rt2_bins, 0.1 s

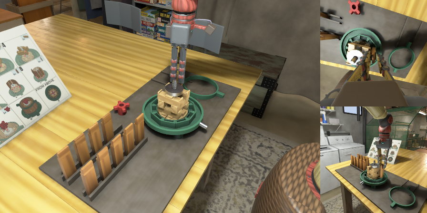R 566 0 164, 0 0 -100, 42 -91 0, 22. Camera 196 548 558, 49 -60 -63, -76 -64 2

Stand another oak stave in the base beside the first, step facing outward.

0 128 128 130 128 128 128 213
